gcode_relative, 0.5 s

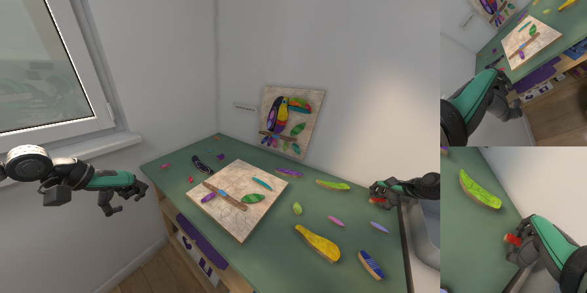R 598 -607 802, 0 1 -100, 98 -19 0, 8, tips 18 29 106, 18 61 108, 6 44 65, -10 41 58, -22 41 53. L 437 270 945, -1 0 -100, -77 64 1, 17, tips 17 -25 106, 17 -69 108, 6 -43 74, -10 -40 66, -21 -39 60. Base. Camera 167 4 1288, 88 4 -48, 4 -100 -1

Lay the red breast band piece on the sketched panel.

T1 G91 G1 X-0.5 Y0.0 Z0.3 A0.0 B-0.1 C-7.9 S3.9
T2 G91 G1 X0.0 Y0.0 Z0.0 A0.0 B0.0 C0.0 S16.8
